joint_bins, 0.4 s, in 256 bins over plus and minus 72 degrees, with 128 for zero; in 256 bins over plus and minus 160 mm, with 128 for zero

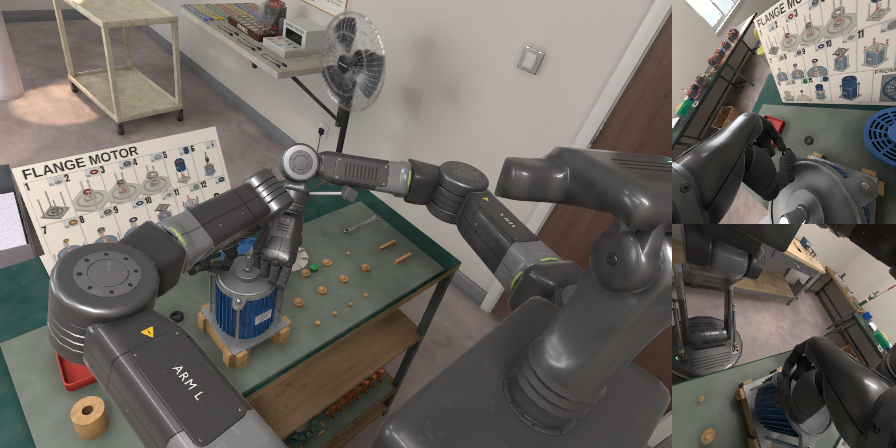R joints 89 26 -86 80 124 -85 -78, 434 -45 1043, 0 0 -100, -65 76 0, 0, tips 18 35 106, 19 56 108, 7 43 71, -10 41 63, -21 39 57. L joints 100 12 -102 85 70 -97 117, 529 55 1041, -4 -4 -100, -69 -72 5, 1, tips 18 -35 105, 19 -57 108, 7 -44 71, -10 -40 63, -21 -40 56. Torso joints 350. Base. Camera -4 337 1664, 52 -59 -62, -64 -75 17

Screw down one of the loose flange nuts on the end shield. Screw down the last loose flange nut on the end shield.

129 144 124 151 117 163 177 0 128 130 127 129 126 128 128 128 124 128 128 126 128 128 127 130 142 126 144 119 156 87 0 128 128 128 128 128 128 128 128 126 128 128 126 128 128 127 129 128 128 128
